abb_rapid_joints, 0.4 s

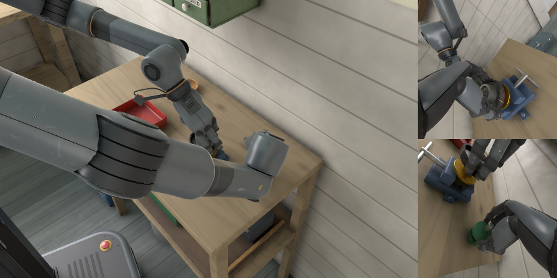R joints 57 51 -103 60 0 26 45, 630 -213 64, 31 0 -95, 20 98 7, 41, tips 17 17 124, 26 77 125, 6 72 124, -14 43 56. L joints 41 22 -57 76 -129 43 146, 517 -106 107, 28 6 -96, -19 98 1, 69, tips 16 -1 124, 27 -86 125, 6 -86 124, -13 -40 60. Torso joints 808. Base. Camera 283 -704 788, 26 63 -73, 91 -42 -4
T_ROB_R: MoveAbsJ [56.5,50.6,-103.0,60.3,-0.2,26.0,44.8], vmax, fine, tool0;
T_ROB_R: g_MoveTo 40.6;
T_ROB_R: Set_thumb [16.5,17.0,123.7];
T_ROB_R: Set_index [26.2,76.6,124.6];
T_ROB_R: Set_middle [5.6,71.7,124.1];
T_ROB_R: Set_ring [-13.6,43.2,56.2];
T_ROB_L: MoveAbsJ [41.3,21.7,-57.3,75.8,-128.6,43.3,145.8], vmax, fine, tool0;
T_ROB_L: g_MoveTo 68.6;
T_ROB_L: Set_thumb [16.5,-0.7,123.7];
T_ROB_L: Set_index [27.1,-86.1,124.7];
T_ROB_L: Set_middle [5.6,-85.6,124.2];
T_ROB_L: Set_ring [-13.2,-40.0,59.7];
Set_torso [808.2];
Set_base [0.0,0.0,0.0];

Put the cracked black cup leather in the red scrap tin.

T_ROB_R: MoveAbsJ [56.6,50.8,-103.0,60.8,-0.3,25.7,44.9], vmax, fine, tool0;
T_ROB_R: g_MoveTo 25.1;
T_ROB_R: Set_thumb [18.7,36.3,120.3];
T_ROB_R: Set_index [25.2,63.7,122.0];
T_ROB_R: Set_middle [5.6,66.6,122.8];
T_ROB_R: Set_ring [-13.5,43.3,56.2];
T_ROB_L: MoveAbsJ [42.2,26.5,-54.7,85.4,-128.3,49.6,149.6], vmax, fine, tool0;
T_ROB_L: g_MoveTo 54.1;
T_ROB_L: Set_thumb [16.9,-16.5,123.9];
T_ROB_L: Set_index [26.2,-77.6,124.6];
T_ROB_L: Set_middle [5.6,-77.1,123.2];
T_ROB_L: Set_ring [-13.3,-41.4,57.0];
